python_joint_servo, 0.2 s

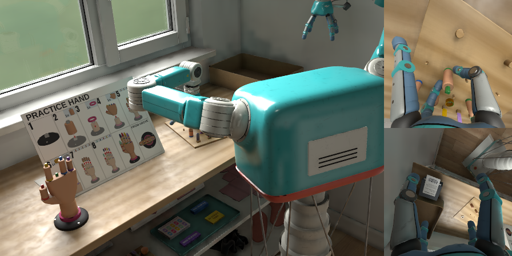R joints 130 78 -93 92 -57 105 131, 438 -324 328, 0 0 -100, 0 100 0, 126, tips 0 -73 123, 72 0 123, 0 72 123, -72 0 123. L joints 84 50 -73 91 -90 87 50, 516 191 34, 0 0 -100, 99 -16 0, 29, tips 0 21 123, 90 0 114, 0 -21 123, -96 0 109. Torso joints 298. Base. Camera -935 692 797, 84 -28 -46, -35 -93 -7
right.servo_j([2.264, 1.362, -1.627, 1.600, -0.998, 1.833, 2.293])
right.gripper.move(0.126)
right.move_thumb(0.000, -0.073, 0.123)
right.move_index(0.072, 0.000, 0.123)
right.move_middle(0.000, 0.072, 0.123)
right.move_ring(-0.072, 0.000, 0.123)
left.servo_j([1.471, 0.867, -1.268, 1.590, -1.578, 1.519, 0.866])
left.gripper.move(0.029)
left.move_thumb(0.000, 0.021, 0.123)
left.move_index(0.090, 0.000, 0.114)
left.move_middle(0.000, -0.021, 0.123)
left.move_ring(-0.096, 0.000, 0.109)
torso.move(0.298)
base.move(0.000, 0.000, 0.000)

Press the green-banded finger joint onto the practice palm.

left.servo_j([1.467, 0.863, -1.270, 1.585, -1.584, 1.513, 0.864])
left.move_index(0.094, 0.000, 0.110)
